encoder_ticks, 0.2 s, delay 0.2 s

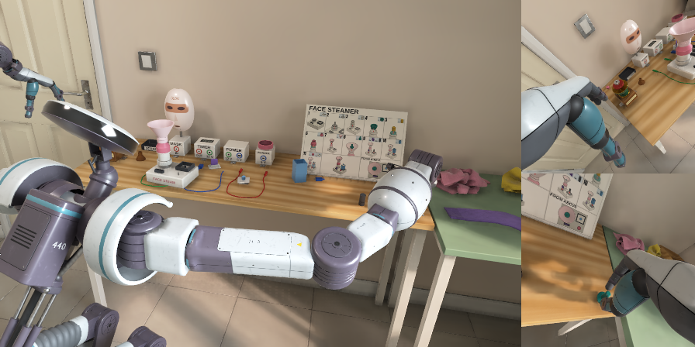R joints 130 73 -69 62 82 -65 -3, 847 -790 42, 6 -1 -100, 98 -17 6, 8, tips 21 38 153, 23 79 154, 9 54 93. L joints -33 80 132 117 102 -105 20, 447 556 275, 0 0 -100, -100 0 0, 119, tips 21 14 152, 30 -130 154, 6 -130 154. Torso joints 144. Base. Camera -417 -834 722, 79 41 -44, 47 -88 3
3526,2880,1268,2751,2986,1308,2012,8,21,38,153,23,79,154,9,54,93,1670,2957,3552,3375,3213,854,2272,119,21,14,152,30,-130,154,6,-130,154,144,0,0,2048

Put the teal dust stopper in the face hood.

3526,2880,1268,2751,2985,1308,2013,0,22,45,153,23,75,154,9,54,93,1670,2957,3551,3375,3213,854,2271,119,21,14,152,30,-130,154,6,-130,154,144,0,0,2048
